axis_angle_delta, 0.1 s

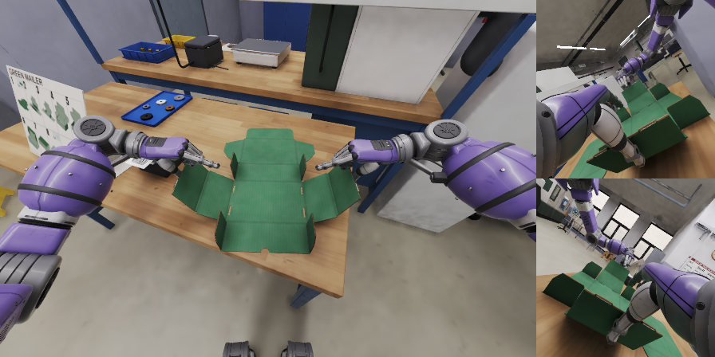R 481 -179 122, 3 53 -85, 5 85 53, 65, tips 17 -6 124, 15 105 124, 6 43 74, -10 40 67. L 491 182 121, 1 -53 -85, -1 85 -53, 66, tips 16 7 125, 15 -104 124, 6 -43 74, -10 -40 66. Base. Head 0 50. Camera 173 0 477, 64 0 -77, 0 -100 0

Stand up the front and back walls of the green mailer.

right position: -0.1 -1.7 3.1; rotation: -1.00 0.09 -0.01 5.1; gripper: 7.1; thumb: -0.1 -0.6 -0.1; index: 0.0 0.1 0.0; middle: 0.0 0.0 0.0; ring: 0.0 0.0 -0.1
left position: 0.0 1.6 3.1; rotation: 1.00 0.01 -0.02 5.3; gripper: 7.0; thumb: -0.1 0.5 -0.1; index: 0.0 -0.2 0.0; middle: 0.0 0.0 -0.1; ring: 0.0 0.0 -0.1
base: 0.0 0.0 0.0
